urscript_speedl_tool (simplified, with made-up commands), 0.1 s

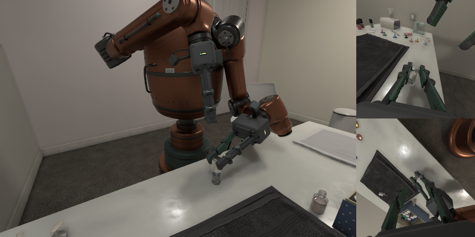R 83 163 452, 13 95 -28, 8 27 96, 56. L 104 287 417, -76 38 -52, -54 7 84, 26. Camera 367, -1 36 93, 100 3 0

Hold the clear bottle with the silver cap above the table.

right: speedl(in_tool([0.000, 0.000, 0.000, 0.00, 0.00, 0.00]), a=5)
right: rq_move(151)
left: speedl(in_tool([0.000, 0.000, 0.000, -0.02, -0.01, -0.04]), a=5)
left: rq_move(255)
